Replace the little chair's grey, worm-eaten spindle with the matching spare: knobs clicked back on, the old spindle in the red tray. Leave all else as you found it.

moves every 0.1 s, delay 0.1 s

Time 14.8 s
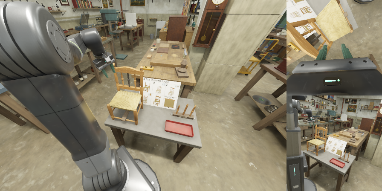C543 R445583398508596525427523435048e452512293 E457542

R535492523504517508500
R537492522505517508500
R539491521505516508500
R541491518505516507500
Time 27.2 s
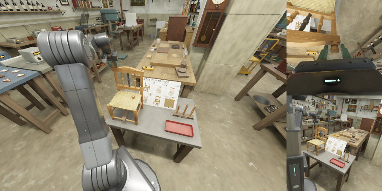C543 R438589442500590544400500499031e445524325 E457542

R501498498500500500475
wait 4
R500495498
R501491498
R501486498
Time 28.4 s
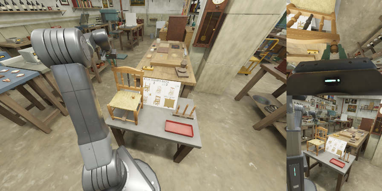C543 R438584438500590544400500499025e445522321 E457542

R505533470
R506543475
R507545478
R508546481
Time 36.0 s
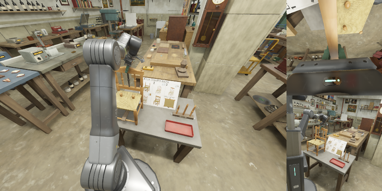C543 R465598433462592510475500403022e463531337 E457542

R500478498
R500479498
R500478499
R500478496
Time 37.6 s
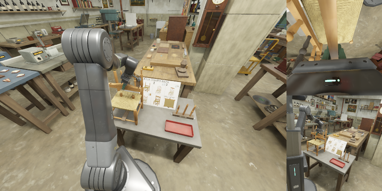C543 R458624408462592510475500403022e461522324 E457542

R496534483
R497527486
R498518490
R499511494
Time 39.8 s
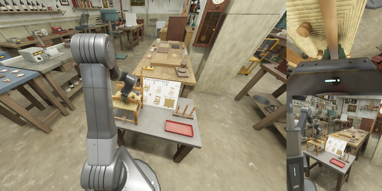C543 R456650399462592510475500403022e460527332 E457542

R500508498
hold
hold
hold
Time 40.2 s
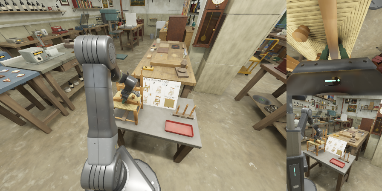C543 R456652399462592510475500403043e461528333 E457542

hold
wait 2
R505484498
R512468497500502500500
R516457498501505500500
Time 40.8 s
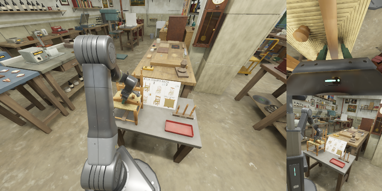C543 R457649399462592510475500403046e461527331 E457542

R515454501501508501496
R510461506502513502500
R504472511502517502500
R501478513502518502500
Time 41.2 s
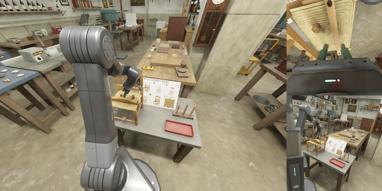C543 R463631400463591517462502407046e462520319 E457542

R500479513503518502500
R501479512503518502500
R501480512503518502500
R501480513503519502500
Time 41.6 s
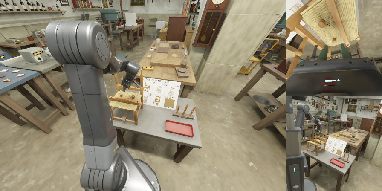C543 R464621407467589531435503424042e461517312 E457542

R501480512503519502500
R501479512503518502500
R501479512503518502500
R502480512502518502500
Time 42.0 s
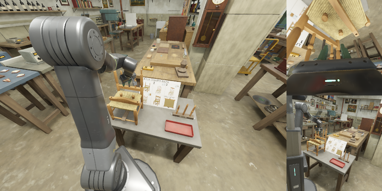C543 R464613412474587542418503443042e460516308 E457542

R502479512502518502500
R502479512503519502500
R502480512503519501500
R502481511503518501500
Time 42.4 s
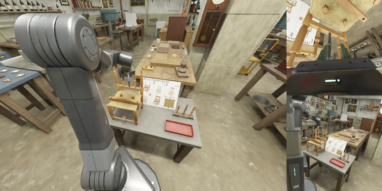C543 R466603419487584552404502472042e457514305 E457542

R501481510503517502500
R502484508502514502500
R501487506502511501500
R501491504501508501500
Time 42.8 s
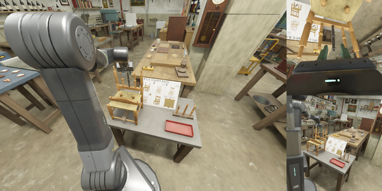C543 R466596423496583556400500493042e456514304 E457542

R500494502501504500500
R500498500501502500500
R500499499
hold
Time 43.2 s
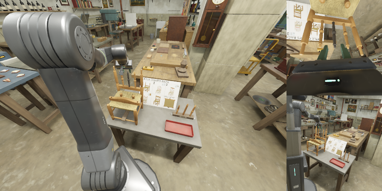C543 R467594424501582557400500501042e456514304 E457542

hold
hold
R499508505
R499517512
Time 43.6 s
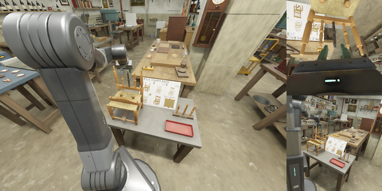C543 R467594425500582558400500501042e456514304 E457542

R499523516
R500523516
R500521514
R499517511500501500500
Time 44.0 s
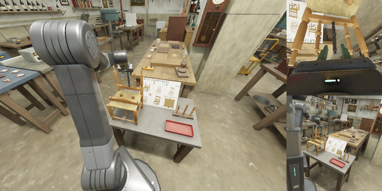C543 R467604432500582557400500501042e455517313 E457542

R499509506
hold
hold
R500499498500500499460
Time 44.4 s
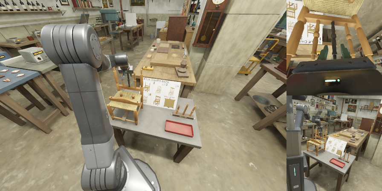C543 R467608434501582557400500502042e455520318 E457542

R500499498500500499460
R500499498500500500460
hold
R500499499500500500460
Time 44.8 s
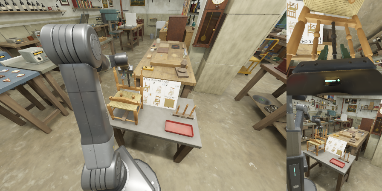C543 R467608434501582557400500502029e455520318 E457542

hold
hold
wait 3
R499492499
R500486498
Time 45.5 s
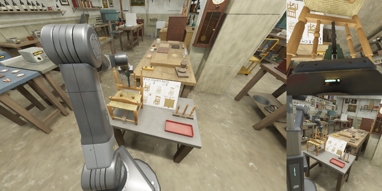C543 R467607434501582557400500502015e455519318 E457542

R503482493499498499500
R507484485497496497500
R514499473492494494500
R521517463489491492500
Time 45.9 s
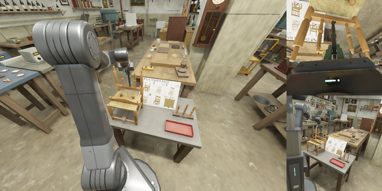C543 R469602430502584554400504498015e456518314 E457542

R525526460488490491500
R527528460487490490500
R529528463487490490500
R530528465487490490500
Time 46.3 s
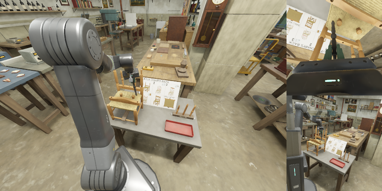C543 R480613413507592538403515481015e458516311 E457542

R530529466487490490500
R532529467488489490500
R533530469488489490500
R534530470487490490500
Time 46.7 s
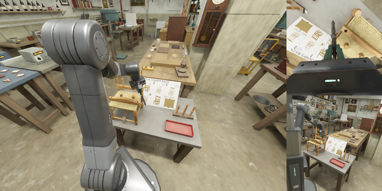C543 R494626398516596521411523461015e461517313 E457542

R534530472487490490500
R534530472488490490500
R535530473488490490500
R537530474488490489500
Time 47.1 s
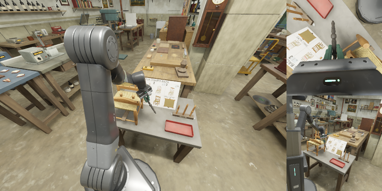C543 R509640386527596506422526443015e466521320 E457542

R537530476488490489500
R537530477488490490500
R538530479488489490500
R538530480488489490500
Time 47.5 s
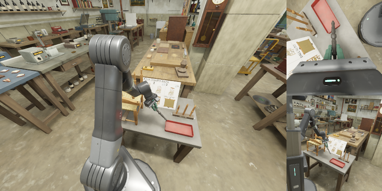C543 R526654375541591493436523427015e473527330 E457542

R538529482488490490500
R539529484488490490500
R540529487488489489500
R540529489488489489500
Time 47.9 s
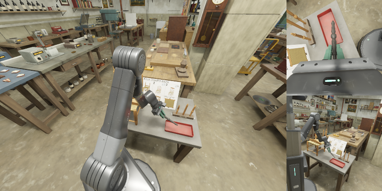C543 R545669366558580483454514412015e489541342 E457542

R539528492489490490500
R537526494490491491500
R532522497491492492500
R526517499493493493500
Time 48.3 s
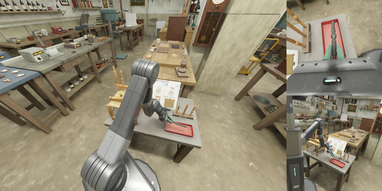C543 R560680363569570479467505406015e500552348 E457542

R518511500496495495500
R510506500498497498500
R504503500498499499500
R502501500
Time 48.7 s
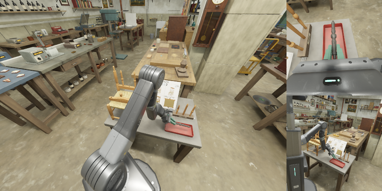C543 R567684363574564480474500404015e508561350 E457542

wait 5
R499499500
hold
hold
hold
R500511500
